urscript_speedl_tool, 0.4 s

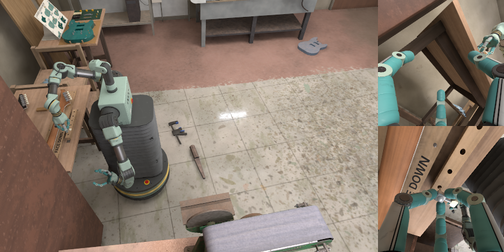R -891 1405 1223, 0 100 0, 100 0 10, 17, tips 0 -16 145, 14 8 146, -15 8 146. L -717 1710 1039, -82 -57 -6, 56 -82 11, 104, tips 0 60 146, 52 -30 147, -52 -30 147. Base. Camera 2339, -2 75 66, 100 3 0

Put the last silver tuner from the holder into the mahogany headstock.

speedl(in_tool([0.203, -0.050, -0.017, 0.00, 0.00, -0.21]), a=5) # right
rq_move(252) # right
set_thumb([0.000, 0.000, 0.000]) # right
set_index([0.000, 0.000, 0.000]) # right
set_middle([0.000, 0.000, 0.000]) # right
speedl(in_tool([0.000, 0.000, 0.000, 0.00, 0.00, 0.00]), a=5) # left
rq_move(68) # left
set_thumb([0.000, 0.000, 0.000]) # left
set_index([0.000, 0.000, 0.000]) # left
set_middle([0.000, 0.000, 0.000]) # left
set_base([0.000, 0.000, 0.000])
